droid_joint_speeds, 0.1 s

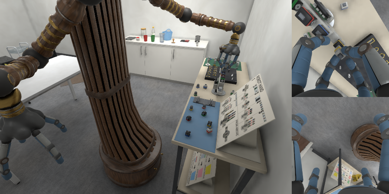R joints -13 -52 75 128 52 -102 -129, 49 -638 982, 0 0 -100, 0 100 0, 195, tips 0 -110 179, 109 0 179, 0 109 179, -109 0 179. L joints 69 66 -95 83 75 -86 20, 642 492 950, -10 -13 -99, -99 -6 11, 11, tips 0 16 177, 49 0 184, -1 -15 178, -35 0 177. Torso joints 504. Base. Camera 581 -784 1448, -37 74 -56, 90 43 -3

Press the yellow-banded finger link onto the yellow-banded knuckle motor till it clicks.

[0.00, 0.00, 0.00, 0.01, 0.00, -0.01, 0.01, 0.00, 0.000, 0.000, 0.000, 0.000, 0.000, 0.000, 0.000, 0.000, 0.000, 0.000, 0.000, 0.000, -0.03, -0.06, -0.01, -0.08, -0.04, 0.05, -0.04, 1.00, 0.000, 0.000, 0.000, 0.000, 0.000, 0.000, 0.000, 0.000, 0.000, 0.000, 0.000, 0.000, -0.002, 0.000, 0.000, 0.00]
